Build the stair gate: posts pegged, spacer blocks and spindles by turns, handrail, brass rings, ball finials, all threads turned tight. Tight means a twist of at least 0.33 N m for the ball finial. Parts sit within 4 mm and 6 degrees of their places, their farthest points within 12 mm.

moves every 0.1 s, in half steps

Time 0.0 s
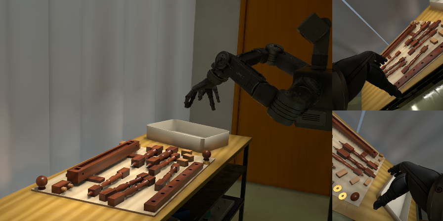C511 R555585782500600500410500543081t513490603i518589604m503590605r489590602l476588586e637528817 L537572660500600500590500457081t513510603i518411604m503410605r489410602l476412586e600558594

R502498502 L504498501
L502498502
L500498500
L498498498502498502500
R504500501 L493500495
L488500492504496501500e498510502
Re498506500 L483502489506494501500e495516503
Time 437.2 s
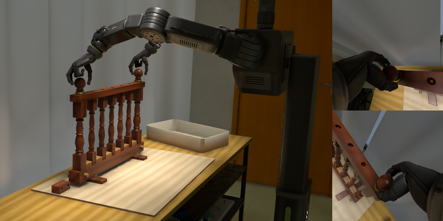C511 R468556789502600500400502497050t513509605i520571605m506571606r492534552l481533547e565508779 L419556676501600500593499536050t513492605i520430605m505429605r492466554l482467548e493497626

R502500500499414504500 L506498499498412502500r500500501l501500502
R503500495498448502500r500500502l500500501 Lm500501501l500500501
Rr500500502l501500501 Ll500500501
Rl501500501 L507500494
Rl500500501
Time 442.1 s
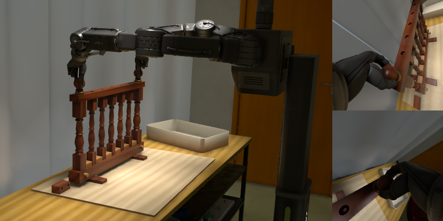C511 R467557789500600499493501600037t513515604i521564605m505564606r491536547l481535543e547503759 L419557675500600500541500409037t512486605i520437605m505436606r492464547l482465543e491512615

R508492498500436502500t500499500i500501500m500501500e541474548 L506492499500436502500t500501500i500498500m500499500
R508492498500402502500t500499500i500501500m500502500 L506492499500402500500t501501500i500498500m500498500
R508496498500378500500t499499500i500502500m500502500 L508496500500378500500t501501500i500498500m500498500
R506500499500360500500t499496500i500505500m500505499r500500501l500499502 L506498501500360500500t501504500i500494500m500495500r500500501l500501502
R504500499498350500500i499505500r500499503l500499503 L502500502500352502500t500503500i499494500m500496499r500503503
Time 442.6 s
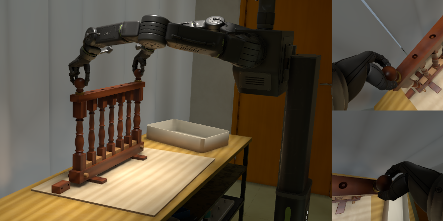C511 R468556789501600500443501582043t513512605i521568606m505567606r491536547l481535543e559499772 L419556675501600499582498443043t513489605i521434606m505432606r492464547l482465543e493502612

R502500502498346502500r501497504l501498504 L498498502501348504500i499496500m500497499r500502505l501502505
R503498503499350504500t500499500i499500500r500499505l500499502 L498498500501350504500i499500500m500500499r500501503l500501502
R503498503499364506500m500499500l501498503 L502496498499362504500m500501500r500500502l501502503
R502498502499382504500i500498500r500500503 L503498497498382502500r500500502l501501502
R502500498499416504500l501499502 L508498498498416502500l501501502
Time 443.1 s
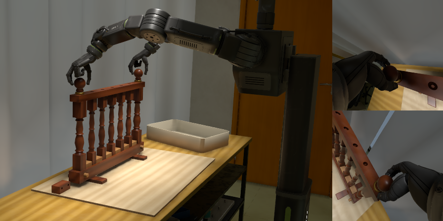C511 R468556789502600500401502488050t513508605i520571606m505570605r491534553l482532548e563510779 L419556675500600500590500545049t513492605i520430606m505429605r492466552l482468548e493499631

Rr500500502 L508500498r500500502
Rl500500501 Lr500500502l500500501
hold
Rl500501501
Lr500500501l500500501
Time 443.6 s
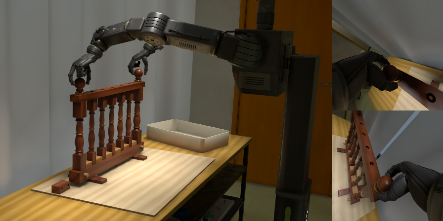C511 R468556789500600500405500468049t513508605i520570606m505570605r491534555l482532550e560513776 L419556675500600500578500562049t513492605i520430606m505430605r492466555l482468549e494501637

hold
hold
R503500495 L502502498
R501502496 L499504496
hold
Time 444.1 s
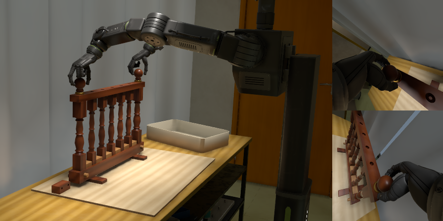C511 R467556789500600500405500468049t513508605i520570606m505570605r491534555l482533550e560513776 L419556676500600500579500562049t513492605i520430606m505430605r492466556l482468550e494502638

hold
hold
hold
R505498497500502500500t500503500i500497500m500497500 L503498497500502500500t500497500i500503500m500503500
R505498497500504500500t500505500i500496500m500495500 L505498497500504500500t500495500i500504500m500505500
R505498497500506500500i500496500m500495500e495492497 L505498497500506500500i500504500m500505500
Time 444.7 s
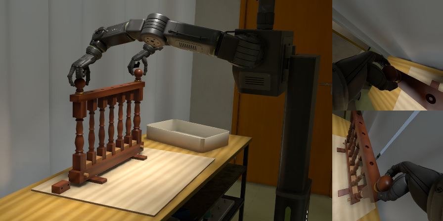C511 R467557789500600500405500469045t513510605i520568606m505568605r491534555l482533550e560514776 L418557675500600500579500561045t513490605i520432606m505432605r492466556l482468550e494502638

R503498495500510500500t500504500i500495500m500495500 L505498497500510500500t500496500i500505500m500505500
R503498495500534500500t500504500i500495500m500495500 L503498497500532500500t500496500i500505500m500501500e498486474
R503498497500562500500t500500499i500499500m500499500 L503498497500562500500t500500499i500501500
R505498497500596500500t501509499i500497499m500497499l500500499 L503500497500596500500t500492499i500503499m500504499r500500499l500499499
R507496494500622500500t502517497i499494498m500494498r500500497l500500498 L505498497502622500500t500484497i500507498m500508497r500500497l500500498
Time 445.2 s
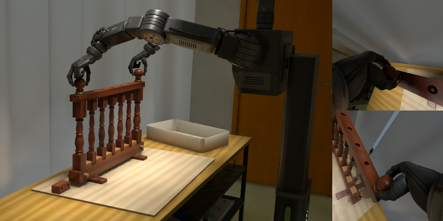C511 R467557789502600500400502497039t512513604i520564606m505564605r491534555l482533550e564509779 L418557676500600499593500537040t513487604i520436606m505434605r492466555l482468550e493498629

R505496493500640502500t502522496i499490498m500491497l501500498 L505498495502640500500t501478496i499510498m500511497l501500498
R503496493501650504500t502519496i499489498l501501498e451444445 L505496493502650500500t500480496l501500498e496530405
R499494496503654503500t503520495i499487498m500489497r500500498l501501498 L503496493502652502500t500480495i499510498m500512497r500500498l501499498
R500494500503652503500i498487498r500500498 L501494496503650503500r500500498
R500494500504640501500r500500498l500500498 L499494496505636503500r500500498l500500498
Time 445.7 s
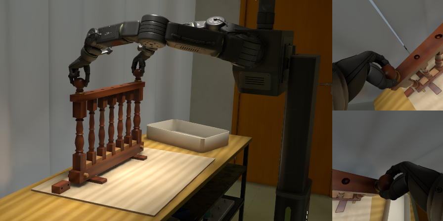C511 R467557789501600499442502582035t512516604i521563605m506563605r492534551l482534547e557499770 L419557675502600498582498443035t514484604i520438605m505436605r492466552l483467547e492504611

R502494500504620501500i498488498r500500498l500500498 L500494498505618503500t499480495r500500498l500500498
R505494497502584500500 L502494498504584501500
Rt503521495r500501498l500500498 L506496499r500500498l500500498
R511494495500520500500
hold
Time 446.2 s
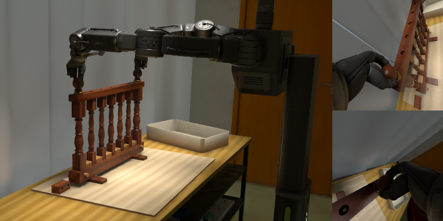C511 R467557789500600500494500600035t512515604i520563605m506563605r492535549l482534544e545504757 L418557675500600499540499408035t514484604i520438605m505436605r492466549l482467544e491513617

Rr500501498l500501499 Lt498485497i499507499m500509498r500499499l500499499
Lt498487497
Lt498484497i499508499m500510498
Rt502513498i499493499m500494499 Lt499490499i499505500m500506499
R507494496500494500500t500502500i500499500m500499500r500500501 L508496498500494502500t500498500i500501500m500501500
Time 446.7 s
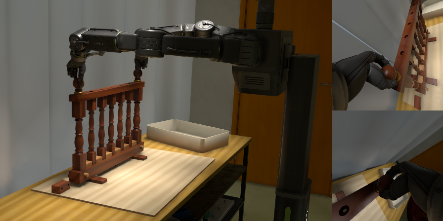C511 R467557789500600500495500600035t512515604i521563606m506563605r492536547l482535543e545504757 L418557675500600500540500408036t513485604i520438605m505436605r492466548l482466543e491513617

R508494498500480500500t500499500i500501500m500501500l500499500 L508496498500482502500t501500500i500499500m500499500r500501500l500501500
R507494496500456500500t500499500i500501500m500501500e528478537 L508494498500456500500t501501500i500498500m500498500
R507494496500426500500t500499500i500501500m500502500e550468559 L508494498500426500500t501501500i500497500m500498500e507460468
R508496498498394500500t500498500i500502500m500502500e568472577 L508494500500394500500t500502500i500497500m500498500e510438479
R508498498498370500500t500495500i500506500m500505500r500500502l501500501e578488585 L510498500500372500500t500505500i500495500m500496500r500500502l500500501e510428506
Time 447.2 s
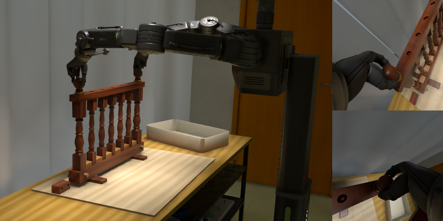C511 R467557789501600500469500595041t513512604i521566606m505566606r492536548l481534543e552499765 L418557675500600499562499422041t513488605i520435605m505433606r492467548l482467543e492507611

R506500499498356500500i499506499m500505499l501499504e577512581 L509498502502358502500m500497500r500499504l500500503e507432543
R504498499498350502500t500497500i499503499m500505499r500497503 L505498503503350503500r500500504
R502498502498350502500i499500500m500501500r500498503 L500496502501348504500t499501500e498482603
R501498504499354504500m500499500r500499503 L498496498499352504500r499500502l500500501
R501498504499370506500t500501500r500500502l500500501 L500498498498366502500t499499500r499500503l501500504
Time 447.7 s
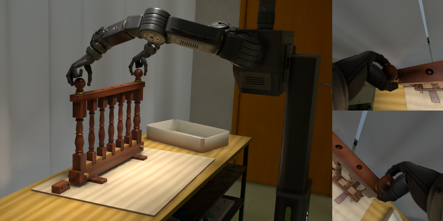C511 R468557788503600500402503517051t513508604i520571605m505571605r492533552l482533547e564505778 L419557675501600500599499517049t513492605i520430605m505430606r492467552l482467546e493498623

R502500502497392505500r500500502l500500501 L504498499498390502500t500499500e508528623
R503500497497428505500r500500502l500500501 L508500498500428502500r500500502
Rl500500501 L508498498500462500500l500500501
Rl500500501
Rr500500501l500500501
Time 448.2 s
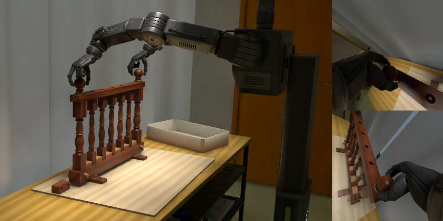C511 R467557789500600500405500469049t513509604i520570606m505570605r492534555l482533549e560513776 L419557676500600500579500562049t513492605i520430605m505430606r492466555l482467550e494501638

Rl500500501
Rl501500501 Lm500501500
Rt500505500i500496500m500495500 Lt500495500i500505500m500505500
R503498497500504500500 L503500497500502500500
Rt500505500i500496500m500495500 L503498497500504500500i500505500m500506500
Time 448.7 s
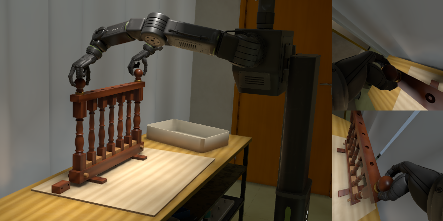C511 R467557789500600500405500469043t513511605i520568606m505567605r492533555l482533550e560513776 L419557676500600500579500562043t513488605i520433606m505433606r492466555l482467550e494501638

R505496497500506500500t500499500i500495500m500495500 L505498497500506500500t500496500i500501500m500500499
R505496497502524500500i500495500m500495500 L505498497500524500500t500501500i500501500m500501500
R505498497502550500500i500494500m500501500 L505498497500550500500t500492499i499505500m500505499r500500499l500500499
R505498497502584500500t500506500i500498500m500499500e528454516 L503498497500584500500t501484497i499509499m500510498r500500498l500500498
R507498494500612500500t501514498i500495498m500495498r500501498l500500499 L505498497500614502500t501478495i499511498m500511497r500500497
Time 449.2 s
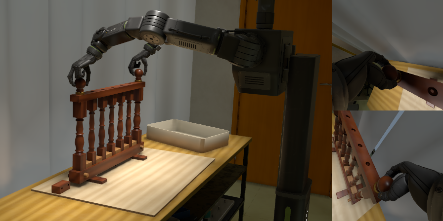C511 R467557789501600500400501491040t512511605i520562606m506565605r492533555l482533550e564509779 L419557676501600499590500543038t513486605i520436606m505436605r492466554l482467549e493499631

R505498495500634502500t502521496i499491497m499490497r500500497l500500498 L505496497502634500500l501500498
R505498495500646502500t502520496i499489498m499489497 L505496495502648500500t500478495i499511498m500511497r500500498l501499498e498524398
R502496498501652504500t502520496i498488498m499488497r500500498l501500498 L503494495502652502500i499511498m500512497r500500498
R500494500503654503500m500488497r500500498l501500498 L501494496503652503500r500500498l500500498
R500494502503646503500t503520496r500500498 L500494498505642503500r500500498l500500498
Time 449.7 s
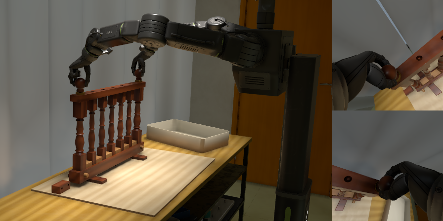C511 R467557788501600499436502576035t512515604i520561605m505563605r492534552l483533547e558499772 L419557675502600498586497449035t513485604i521437605m506436605r492466551l482466546e492503611

R502494502502628502500r500500498l500500498 L500494498505626503500
R506494499502600502500 L502494500505598503500r500500498l500500498
R509494496502562500500r500500498l500500498 L506494499504562501500
Rt502518496i499491498m500491497r500500498
Rt502519496i499490498m500490497l500501499 L510494500
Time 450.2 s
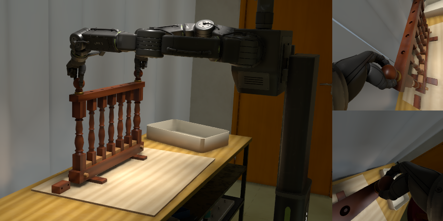C511 R467557789500600500494500600035t512514604i520561605m505563605r492533549l482533544e546503758 L418557675500600499540499409035t513485604i521438605m506437605r492467549l482466544e491513616

Rt501514498i499492499m500492498r499501499l500501499 Lt499485497i499507499m499508498r500499499l500499499
Rt502515497i499492498m500491498
Rt501513498i499493498m500492498r500501499 Lt499488498i499506499m500506498
R508494498500496502500t501505499i500497499m500497499r501500500 L508494498500496502500t500495499i500502499m501503499
R508494498500488502500t500499500i500501500m500500499 L508494498500488502500t501500500i500499500m501500500r500501501l500501501
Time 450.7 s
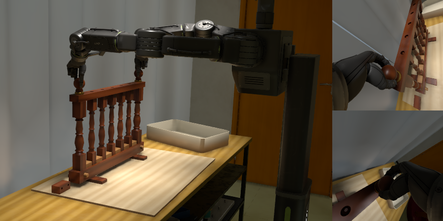C511 R467557789500600500494500600037t512514604i521562605m505564606r492534548l482534543e545504757 L418557675500600500540500408037t513486604i521437605m505436605r492466548l482466543e491513616

R508494498500466500500t500499500m500501500r500499501 L508494498500466502500t500501500m500499500e504484479
R508494498500438500500t500499500i500502500m500502500e539474547 L508496500500438500500t500501500i500498500m500498500e504468472
R508496500500406500500t500498500i500502500m500502500e560472571 L508498500500406500500t500501500i500498500m500498500e507448478
R508496500498380500500t500495500i500505500m500505500l500499501e573482582 L506498501502380500500t501504500i500495500m500495500r500500501
R506498499498362500500i499506500m500505500r500500502l500500503e578504583 L506498501502362502500t500505500i499495500r500500502l501501503
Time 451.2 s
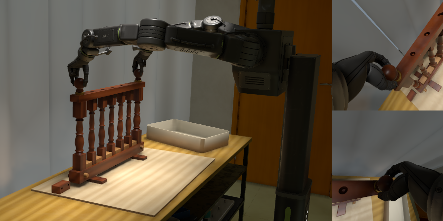C511 R467557788501600500444501583046t513509604i521568606m505569606r492533549l482533544e555498768 L419557675501600499581498442045t513490605i521432606m506432606r492467549l482467544e492505611

R506498499498350500500t500498500m500503500r500501504l500499503 L505498503502352502500t500503500r500499504
R504498501498348502500i499502500l500499505 L500498502501348504500r500500504
R503498503499350504500i500499500r500500503 L498498500499348504500r500500502
R501498504499362504500i500499500l500500503 L500496500499360504500r500500502l500500501
R501498504499380504500r499500502 L504496499498378502500l500500501
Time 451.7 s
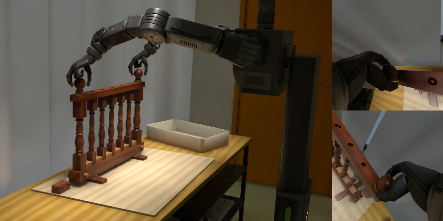C511 R468557789502600501400502497050t512508604i520570606m505571606r492534554l482533549e564507779 L418557675500600500593500536049t513492604i520430605m505430606r492467553l482468547e493498626

R502500498497414505500 L506498499498412502500r500500502l500500501
R505500495499450504500r500500502 Ll500500501
Rr500500501 Ll500500502
hold
R505496495500498500500
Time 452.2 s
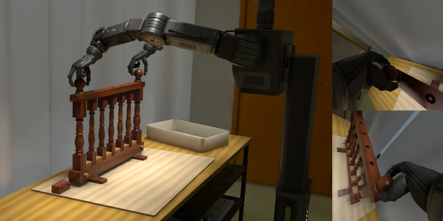C511 R467557789500600500405500468050t512508604i520570606m505571606r492534555l482533550e560513776 L419557675500600500578501562049t513492604i520430605m505430606r492467555l482468550e494501638

hold
hold
hold
R503498497500502500500t500504500i500496500m500496500 Lt500496500i500504500m500504500
R505498497500504500500t500505500i500495500m500495500 L503498497500504500500t500495500i500505500m500505500
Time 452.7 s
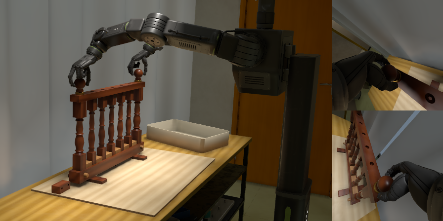C511 R467557789500600500405500468046t513510604i520568606m505569606r492534555l482533550e560513776 L419557676500600499578500562046t513490605i520432605m505431606r492467555l482468550e494502638

R505498497500506500500t500505500m500495500 L505496495500506500500m500506500
R505498497500512500500t500504500i500495500m500494500 L505498497502512500500t500496500i500505500m500506500
R505498497500534500500t500499500i500495500m500497500e513482512 L503498497502534500500t500496500i500501500m500500499
R505498497500562500500t501500500i500499500m500499500 L503498497500562500500t500499500m500502499
R505498497500596500500t501509499i500498499m500497498r500500499 L503498497500596500500t500492499i500504499m500505498
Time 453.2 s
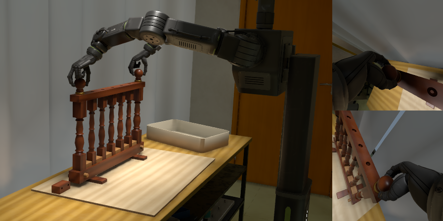C511 R467557789501600500401501484041t512511604i520564606m505565606r492534555l482533550e563510778 L419557676500600500587500549040t513487605i520435606m505434605r492467555l482468550e493500633

R507498494500622500500t501517497i499493498m500492497r500500498l501500498 L505496497500622500500t500484497i499508499m500509498r500500498l501500498e497492394
R505498495500640502500t502522496i499489498m500489497 L505498497502640500500t500479495i499510498m500511497
R503496495500650502500t502519496r500500497 L505496495502650500500r500500497
R502494498503654503500t503520496i499488498m500488497l501500498e428462422 L503496495502652502500t500480495i499510498m500513497l501500498
R500494500505652503500r500500498 L501494496502650502500i499510498r500500498
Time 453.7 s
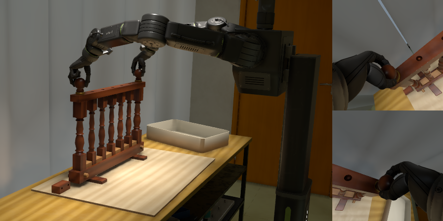C511 R468557788501600498434502575035t511515604i521563605m505563605r492534552l483533547e560499774 L419558675502600498587498451034t514484604i520438605m505436605r492467552l483468547e492502613

R502494500504638501500r500500498l500500498 L499494496505636503500r500500498l500500498
R504494499504620501500t504520495i498489498r500500498l500500498 L500494498505618503500r500500498l500500498
R505494497502584502500 L504494499507584503500
R509494496500548500500r500500498l500500498 L508494500504548501500t499480495r500500498l500499498
hold
